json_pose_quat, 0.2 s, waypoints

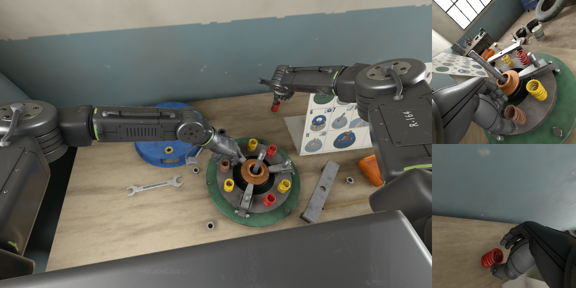R 648 -361 880, -1 0 -100, 70 -71 0, 38, tips 13 14 104, 17 64 105, 4 65 105, -10 65 102, -23 67 92. L 381 -84 917, 0 0 -100, 16 99 0, 37, tips 13 -14 105, 18 -64 105, 4 -64 105, -10 -65 102, -23 -65 92. Base. Camera 122 -12 1457, 52 -8 -85, -16 -99 0
{"right": {"position": [0.648, -0.361, 0.880], "rotation": [0.000, 0.926, 0.378, -0.003], "gripper": 0.038, "thumb": [0.013, 0.014, 0.104], "index": [0.017, 0.064, 0.105], "middle": [0.004, 0.065, 0.105], "ring": [-0.010, 0.065, 0.102], "little": [-0.023, 0.067, 0.092]}, "left": {"position": [0.381, -0.084, 0.917], "rotation": [0.001, -0.082, -0.997, 0.000], "gripper": 0.037, "thumb": [0.013, -0.014, 0.105], "index": [0.018, -0.064, 0.105], "middle": [0.004, -0.064, 0.105], "ring": [-0.010, -0.065, 0.102], "little": [-0.023, -0.065, 0.092]}, "base": [0.000, 0.000, 0.000]}

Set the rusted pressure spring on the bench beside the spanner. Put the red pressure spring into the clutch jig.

{"right": {"position": [0.648, -0.362, 0.859], "rotation": [0.001, 0.926, 0.378, -0.003], "gripper": 0.029, "thumb": [0.013, 0.018, 0.104], "index": [0.017, 0.059, 0.105], "middle": [0.004, 0.060, 0.105], "ring": [-0.010, 0.060, 0.102], "little": [-0.023, 0.062, 0.092]}, "left": {"position": [0.381, -0.084, 0.897], "gripper": 0.029, "thumb": [0.013, -0.018, 0.105], "index": [0.018, -0.058, 0.105], "middle": [0.004, -0.059, 0.105], "ring": [-0.010, -0.060, 0.102], "little": [-0.023, -0.059, 0.092]}}
